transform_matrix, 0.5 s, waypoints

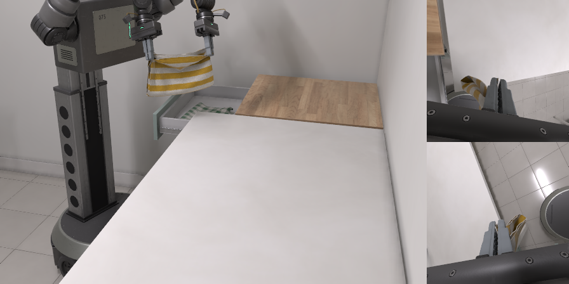R 358 -42 1115, 41 -29 -87, -91 -21 -36, 3. L 497 148 1115, 40 -30 -86, 8 -93 36, 3. Base. Camera 1656 -1380 1596, -55 73 -41, 80 60 1
right matrix: 0.081 -0.911 0.405 0.358 -0.934 -0.211 -0.288 -0.042 0.348 -0.355 -0.868 1.115; gripper: 0.003
left matrix: 0.911 0.076 0.404 0.497 0.209 -0.931 -0.298 0.148 0.354 0.356 -0.865 1.115; gripper: 0.003
base: 0.000 0.000 0.000

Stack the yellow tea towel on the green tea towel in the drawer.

right matrix: 0.081 -0.910 0.406 0.358 -0.934 -0.212 -0.288 -0.042 0.349 -0.355 -0.867 1.116; gripper: 0.001
left matrix: 0.911 0.077 0.406 0.496 0.210 -0.932 -0.296 0.148 0.355 0.355 -0.865 1.116; gripper: 0.000
base: 0.000 0.000 0.320
